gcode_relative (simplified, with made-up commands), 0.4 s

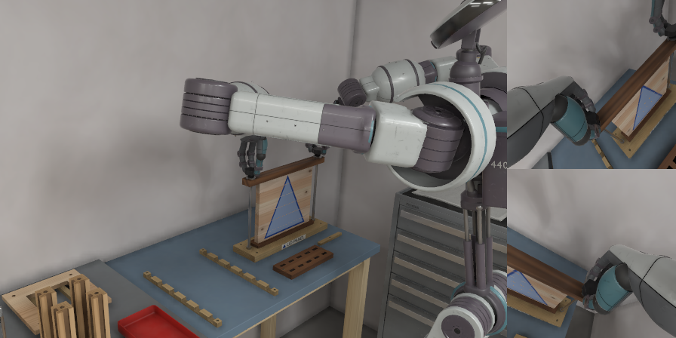R 659 -265 319, 0 2 -100, 100 -6 -1, 32, tips 21 31 153, 30 84 154, 5 84 154. L 663 78 319, 1 0 -100, -94 34 -1, 30, tips 24 -33 152, 30 -83 154, 6 -84 154. Base. Camera -467 1262 894, 65 -68 -33, -72 -70 3

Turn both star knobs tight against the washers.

T1 G91 G1 X1.4 Y-1.7 Z-0.7 A-0.2 B0.3 C-39.9 S17.6
T1 M100 (thumb) 0.3 -0.1 0.0
T2 G91 G1 X0.0 Y0.4 Z0.5 A-0.1 B-0.1 C-8.2 S14.9
T2 M100 (thumb) -0.7 1.0 1.0
T2 M100 (index) 0.2 -1.4 0.4
